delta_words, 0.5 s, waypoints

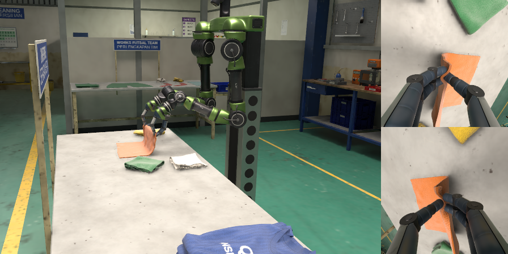R -261 516 2196, -30 95 -10, 93 31 21, 0, tips 0 -10 145, 12 6 147, -12 5 147. L -187 516 1982, -30 95 -10, -87 -32 -37, 0, tips 0 5 146, 12 -4 147, -12 -6 148. Base. Camera 1441, 0 23 97, 100 -1 0

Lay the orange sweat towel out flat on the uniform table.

R right 84 down 75 away 28 tipaway 2 tipright 7 open 1t500526485i500478488m500478488 L right 84 down 74 away 28 tipaway 2 tipright 7t500472482i500521488m500523487 B500500500
